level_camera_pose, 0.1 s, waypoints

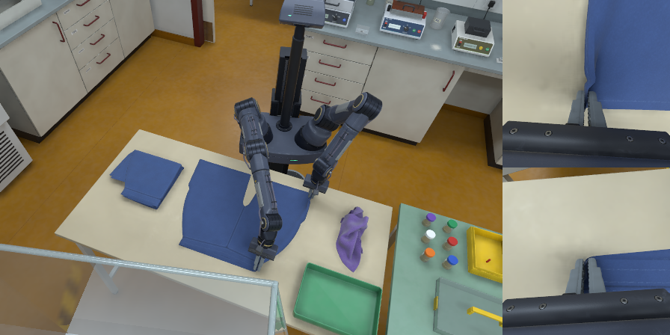R 90 1392 605, -20 87 -45, -94 -3 35, 6. L 358 1395 980, -5 100 1, -94 -5 34, 5. Base. Camera 1410, 4 77 63, 100 -5 0
R523848401480587455406497535006 L589849495495600501406495534005 B500500500

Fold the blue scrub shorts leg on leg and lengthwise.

R522848401481587456406497535007 L589847495495600502406494535007
